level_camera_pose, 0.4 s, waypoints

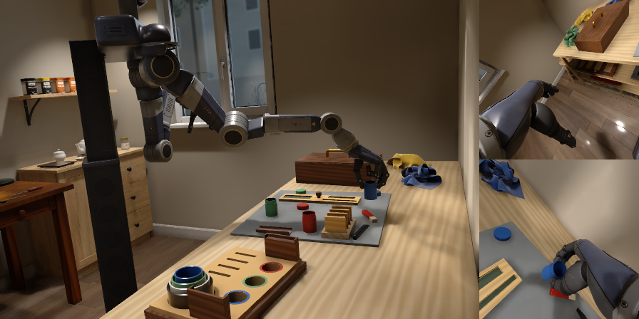R 387 340 1233, 1 100 0, 99 -1 -14, 32, tips 15 23 124, 24 70 125, 7 71 125, -10 40 60, -21 39 55. L -185 168 1763, 0 100 0, -84 0 -54, 96, tips 15 12 123, 21 -106 124, 4 -106 125, -13 -107 122, -28 -104 102. Base. Camera 432, -2 18 98, 100 9 0
R597585558501600500599499486032t500500500i500500500m500500500r500500500l500500500 L454542691500600500416500446096t500500500i500500500m500500500r500500500l500500500 B500500500

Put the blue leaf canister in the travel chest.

R582577541503600499598496478017t501520495i499490497m500489496r500501497l500501498
